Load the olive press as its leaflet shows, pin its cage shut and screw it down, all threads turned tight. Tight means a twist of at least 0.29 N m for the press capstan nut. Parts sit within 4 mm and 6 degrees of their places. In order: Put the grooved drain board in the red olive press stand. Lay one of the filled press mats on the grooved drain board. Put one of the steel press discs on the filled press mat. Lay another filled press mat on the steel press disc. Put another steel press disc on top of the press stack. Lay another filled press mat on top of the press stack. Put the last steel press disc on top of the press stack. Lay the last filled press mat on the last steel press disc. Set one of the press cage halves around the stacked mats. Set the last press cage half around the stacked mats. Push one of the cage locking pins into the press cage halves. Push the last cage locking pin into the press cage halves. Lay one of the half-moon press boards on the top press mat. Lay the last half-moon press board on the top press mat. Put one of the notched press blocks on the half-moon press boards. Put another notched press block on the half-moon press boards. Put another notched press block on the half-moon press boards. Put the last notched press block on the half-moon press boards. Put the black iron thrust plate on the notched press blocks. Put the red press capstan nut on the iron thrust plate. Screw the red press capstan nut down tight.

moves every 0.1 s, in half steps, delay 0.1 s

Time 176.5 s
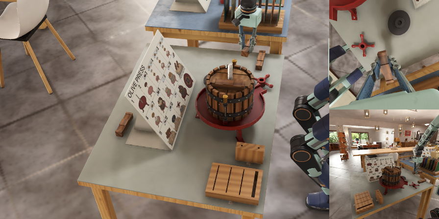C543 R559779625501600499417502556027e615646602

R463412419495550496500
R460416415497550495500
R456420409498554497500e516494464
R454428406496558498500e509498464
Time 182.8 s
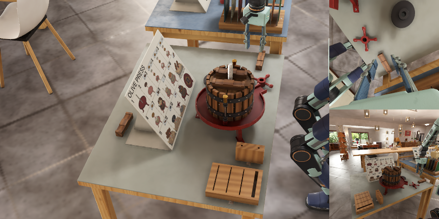C543 R573791635500600499409501541050e613648612

R522550511500482500500
R508524504
hold
R500500500
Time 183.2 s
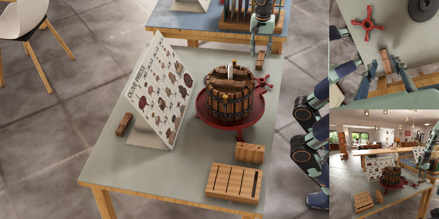C543 R578800637500600499404501529050e610651616

hold
hold
hold
R500514500
R500530500
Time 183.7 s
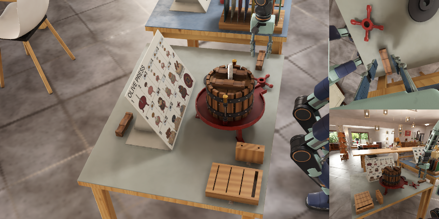C543 R578801637500600499404501529050e609652617

R498540501502500499500
R500540500
R500534500
R500526500501500502500
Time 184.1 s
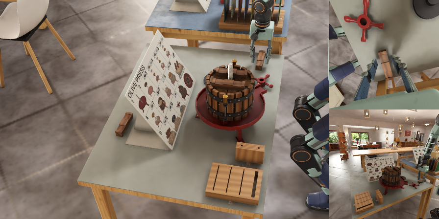C543 R578810637501600500404501529050e602657620

R500516500
hold
hold
R500498500500500500460
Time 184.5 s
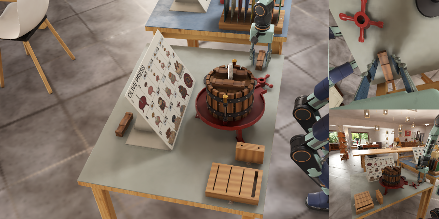C543 R578812637501600500404500529050e601658621

R500498500500500500460
R500500500500500500460
R500500500500500500463
hold
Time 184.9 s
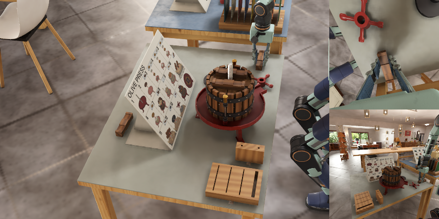C543 R578811637501600500404500529027e601658621

hold
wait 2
R497480500
R492458499
R471442493
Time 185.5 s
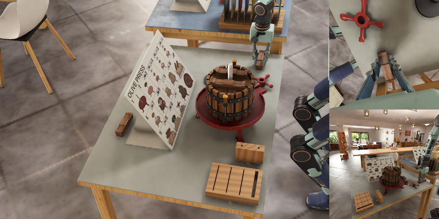C543 R577809637500600500404500529027e604655618

R446436489500498500500
R425426479e515480448
R415420472
R409418461
